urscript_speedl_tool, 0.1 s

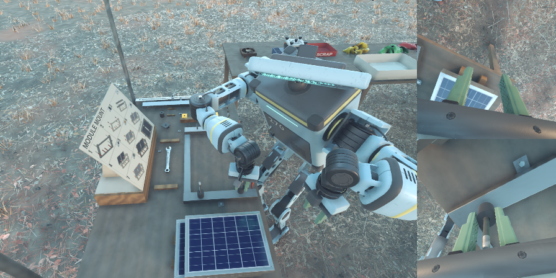R 132 773 530, 0 100 0, -98 0 19, 27. L 314 620 335, -1 100 0, 31 0 -95, 42. Base. Camera 1643, 0 69 73, 100 0 0

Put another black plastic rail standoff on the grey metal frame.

speedl(in_tool([0.000, 0.001, 0.042, 0.00, 0.00, 0.00]), a=5) # right
rq_move(255) # right
speedl(in_tool([0.000, 0.000, 0.000, 0.00, 0.00, 0.00]), a=5) # left
rq_move(157) # left
set_base([0.000, 0.000, 0.00])
